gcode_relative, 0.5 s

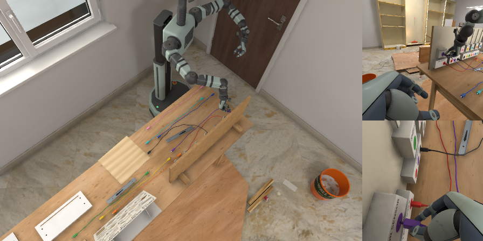R 649 -290 141, 76 17 -63, -45 -57 -69, 2, tips 10 29 105, 13 49 106, 5 38 53, -9 36 48. L 490 192 222, -39 -68 -62, -87 50 0, 14, tips 13 -20 105, 13 -58 106, 5 -36 63, -8 -34 55. Base. Camera 766 -1427 1892, -20 44 -88, 88 48 5

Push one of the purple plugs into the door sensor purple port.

T1 G91 G1 X7.4 Y-1.6 Z0.7 A0.0 B-0.4 C-0.7 S0.6
T1 M100 (thumb) 1.0 6.6 -2.3
T1 M100 (index) 1.9 -6.0 -3.0
T2 G91 G1 X-0.1 Y0.3 Z0.0
